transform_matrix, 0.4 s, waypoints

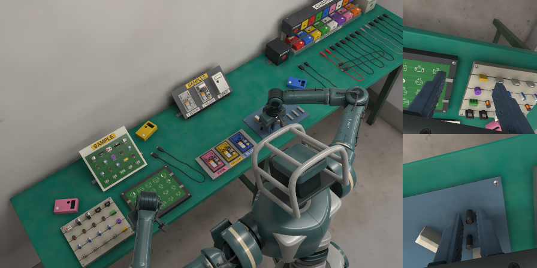R 421 -301 33, 0 0 -100, 0 100 0, 18. L 344 392 133, 22 14 -97, -1 99 14, 60. Base. Camera -282 543 1474, 49 -33 -81, -60 -80 -3
right matrix: -1.000 -0.001 0.004 0.421 -0.001 1.000 -0.001 -0.301 -0.004 -0.001 -1.000 0.033; gripper: 0.018
left matrix: -0.976 -0.007 0.217 0.344 0.023 0.991 0.135 0.392 -0.216 0.137 -0.967 0.133; gripper: 0.060
base: 0.000 0.000 0.000

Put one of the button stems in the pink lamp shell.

right matrix: -1.000 0.003 -0.008 0.421 0.003 1.000 0.004 -0.301 0.008 0.004 -1.000 0.039; gripper: 0.008
left matrix: -0.976 -0.007 0.217 0.344 0.022 0.991 0.135 0.392 -0.216 0.137 -0.967 0.133
